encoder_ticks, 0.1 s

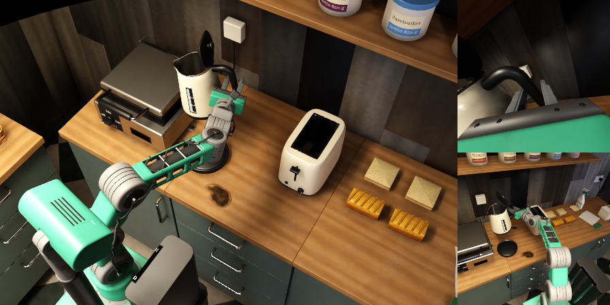R joints 108 4 24 83 -38 -6 -1, 46 -695 1265, 33 -93 -18, -94 -30 -19, 34. Torso joints 534. Camera -593 321 2510, 32 -49 -81, -85 -53 -2
3282,2092,2317,2988,1618,1984,2031,34,534

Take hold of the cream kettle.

3251,2143,2266,2896,1625,2055,2110,0,534
